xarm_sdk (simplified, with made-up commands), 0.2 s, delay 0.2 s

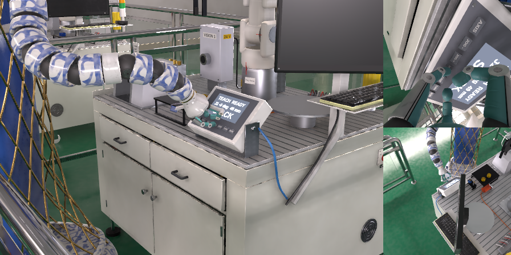R 727 -130 284, 47 50 -72, 51 51 69, 10, tips 0 1 146, 17 9 109, -16 10 108. Camera 916 -1732 804, -15 94 -32, 99 16 -1
arm.set_servo_cartesian([726.8, -130.4, 284.5, 136.2, -0.9, 135.9])
arm.set_gripper_position(58)
arm.move_thumb(0.0, 0.8, 146.3)
arm.move_index(16.5, 9.4, 108.6)
arm.move_middle(-16.0, 9.9, 108.1)

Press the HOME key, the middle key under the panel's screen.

arm.set_servo_cartesian([712.1, -145.1, 306.0, 136.3, -1.0, 135.8])
arm.set_gripper_position(62)
arm.move_thumb(0.0, -1.6, 147.7)
arm.move_index(16.6, 9.4, 108.5)
arm.move_middle(-16.0, 10.0, 108.1)
